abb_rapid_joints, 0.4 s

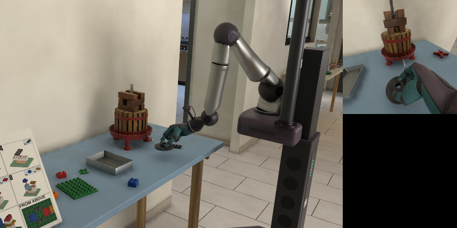R joints -58 49 -7 127 41 -48 59, 417 301 68, 34 59 -73, 86 -50 0, 18, tips 16 24 124, 16 68 125, 7 45 63, -10 43 56, -22 42 51. Torso joints 675. Base. Camera -402 1540 620, 52 -81 -27, -83 -55 5
MoveAbsJ [-58.4,49.4,-7.4,126.8,40.6,-47.7,58.9], vmax, fine, tool0;
g_MoveTo 17.5;
Set_thumb [15.8,23.8,124.3];
Set_index [15.7,68.0,125.4];
Set_middle [6.7,44.6,62.8];
Set_ring [-10.1,43.1,55.8];
Set_little [-22.0,41.6,50.7];
Set_torso [675.0];
Set_base [0.0,0.0,0.0];

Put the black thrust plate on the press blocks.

MoveAbsJ [-46.6,42.7,3.8,128.1,43.8,-48.7,47.2], vmax, fine, tool0;
g_MoveTo 2.6;
Set_thumb [18.5,43.8,119.2];
Set_index [18.2,48.7,119.3];
Set_middle [6.7,44.1,63.1];
Set_ring [-10.2,43.4,55.6];
Set_little [-21.4,41.2,51.0];
Set_base [0.1,0.1,0.0];
